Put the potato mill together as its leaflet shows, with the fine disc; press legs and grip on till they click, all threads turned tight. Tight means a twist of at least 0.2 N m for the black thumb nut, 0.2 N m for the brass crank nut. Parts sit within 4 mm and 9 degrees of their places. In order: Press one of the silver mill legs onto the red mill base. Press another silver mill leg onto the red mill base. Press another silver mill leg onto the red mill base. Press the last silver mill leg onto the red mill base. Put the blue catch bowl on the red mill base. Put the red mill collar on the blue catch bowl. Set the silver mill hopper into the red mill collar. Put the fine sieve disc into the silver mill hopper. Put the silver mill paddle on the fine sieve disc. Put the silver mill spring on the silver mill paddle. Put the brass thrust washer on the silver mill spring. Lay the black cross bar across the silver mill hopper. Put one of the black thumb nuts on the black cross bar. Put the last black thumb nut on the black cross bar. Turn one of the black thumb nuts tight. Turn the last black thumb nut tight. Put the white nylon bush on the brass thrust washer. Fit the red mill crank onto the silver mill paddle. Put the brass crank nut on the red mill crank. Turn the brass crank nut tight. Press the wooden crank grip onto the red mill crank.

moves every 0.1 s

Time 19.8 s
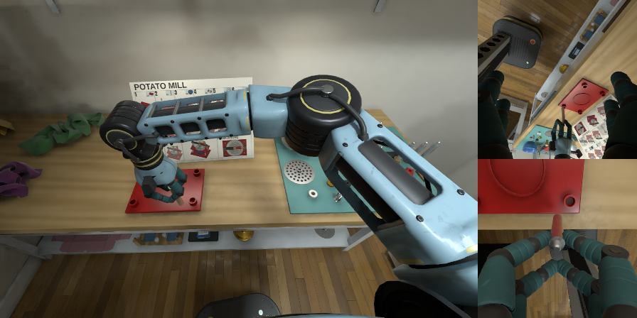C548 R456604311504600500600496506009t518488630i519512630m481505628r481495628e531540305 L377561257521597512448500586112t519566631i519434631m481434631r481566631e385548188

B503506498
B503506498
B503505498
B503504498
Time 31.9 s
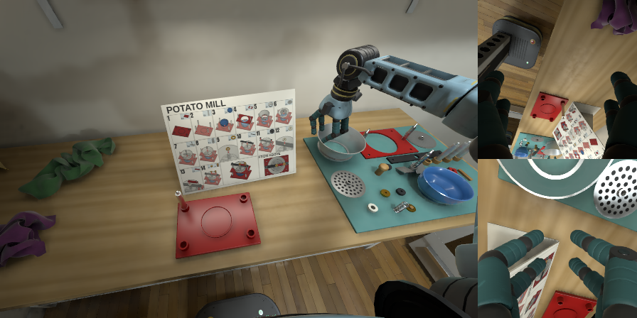C548 R569599365498600499551500414028t519478632i519522631m481522631r481478631e603542296 L376561257521597512448500586112t519566631i519434631m481434631r481566631e384548188

R528501511
hold
R504500501501501499500
hold
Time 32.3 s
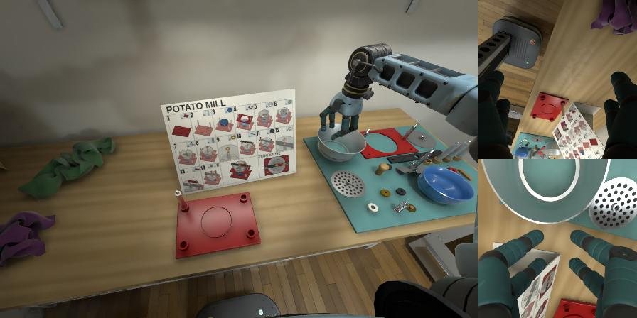C548 R578600369499600499543500410028t519478632i519522631m481522631r481478631e603542296 L377561257521597512448500586112t519566631i519434631m481434631r481566631e384548188

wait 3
R500500499
hold
hold
R500500499 B500498500
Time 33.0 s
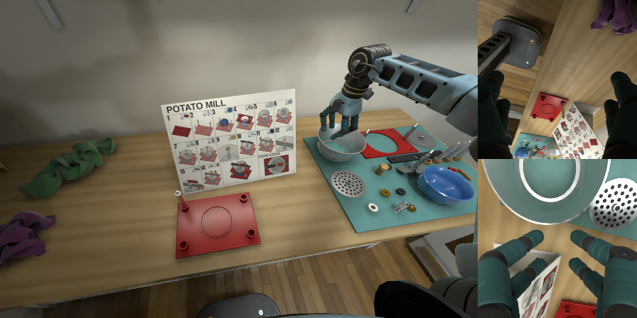C548 R579600369499600500543500410028t519478632i519522631m481522631r481478631e603542296 L377561257521597512448500586112t519566631i519434631m481434631r481566631e384548188

B500491498
B500481495
R504501499500500500500 B500470493
B500460491
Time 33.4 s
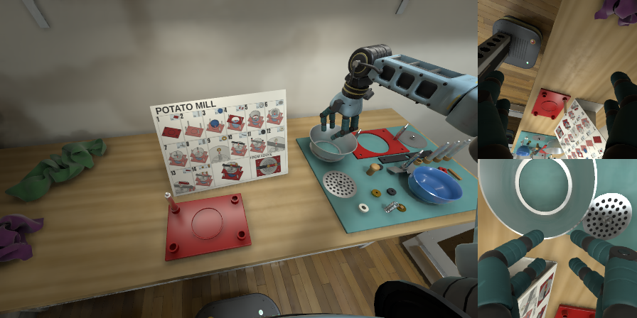C548 R579600369500600500543500410028t519478632i519522631m481522631r481478631e602542296 L377561257521597512449500586112t519566631i519434631m481434631r481566631e383548187

B500452489
B500445488
R500499499 B500440487
B500435485
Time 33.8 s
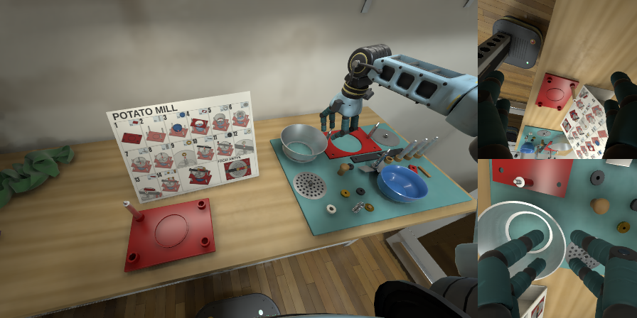C548 R579600369500600500543500410028t519478632i519522631m481522631r481478631e600542296 L377561257521597512449500586112t519566631i519434631m481434631r481566631e381548186

B500433484
B499432484
B499432485
B500434486
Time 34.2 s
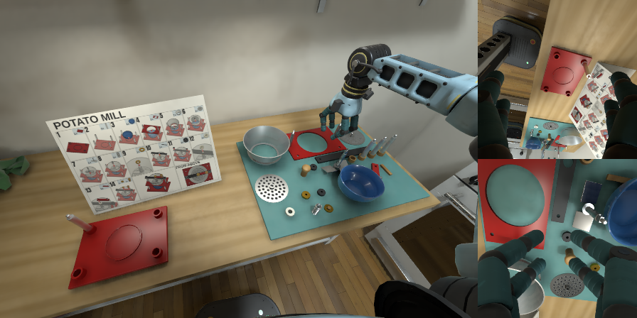C548 R578600369500600500543500410028t519478632i519522631m481522631r481478631e599542296 L376561257521597512448500586112t519566631i519434631m481434631r481566631e380548186

B500439486
B500445487
B500452489
B500460491
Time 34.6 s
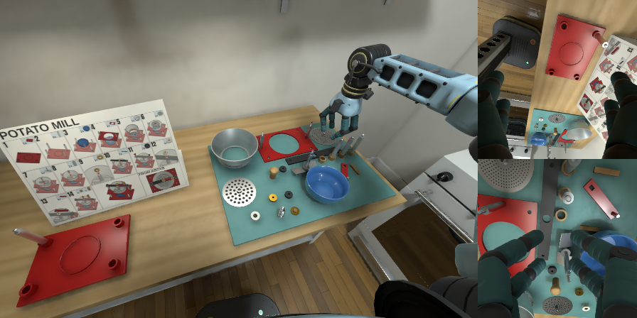C548 R578600369499600500543500410028t519478632i519522631m481522631r481478631e599542296 L376560257520597512448500586112t519566631i519434631m481434631r481566631e381548187

B500469493
L497501498 B500479495
B500490498
hold
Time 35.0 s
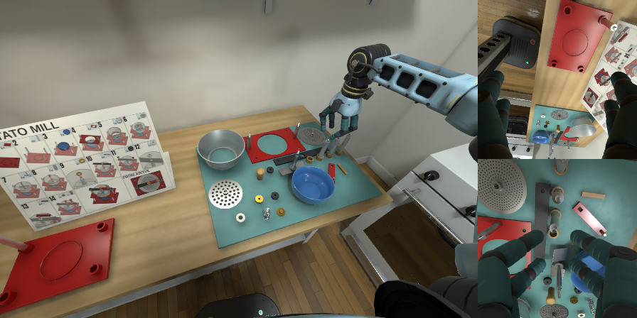C548 R578600369499600500543500410028t519478632i519522631m481522631r481478631e601542296 L376560257520597512448500586112t519566631i519434631m481434631r481566631e382548187

hold
hold
hold
hold
